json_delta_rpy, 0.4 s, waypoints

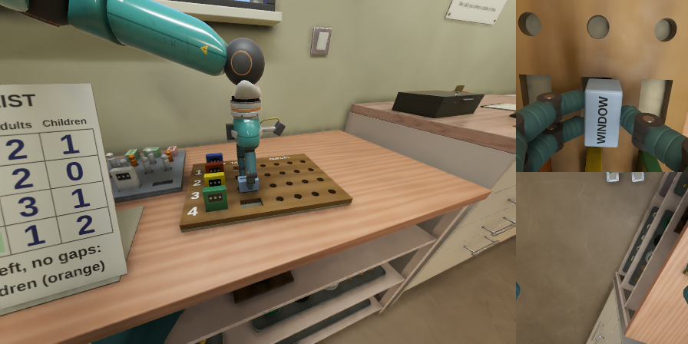R 318 -192 1294, 0 0 -100, 0 100 0, 126, tips 0 -75 146, 12 74 147, -12 74 147. L 399 333 837, 0 -1 -100, -54 -84 0, 22, tips 0 20 145, 12 -19 146, -12 -19 146. Base. Head 46 30. Camera 171 65 1061, 60 62 -51, 72 -70 0

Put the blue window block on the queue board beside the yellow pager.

{"right": {"position": {"x": -0.1, "y": 0.0, "z": 0.1}}, "left": {"position": {"x": 2.1, "y": 6.6, "z": -4.3}, "rotation": {"roll": 0.0, "pitch": 0.0, "yaw": 0.5}, "grip": 0.06, "thumb": {"thumb_x": 0.0, "thumb_y": -9.4, "thumb_z": -3.5}, "index": {"index_x": 0.0, "index_y": 6.9, "index_z": -2.7}, "middle": {"middle_x": 0.0, "middle_y": 7.9, "middle_z": -2.4}}, "base": {"forward": -0.1, "left": 0.0, "turn_left": 0.0}}
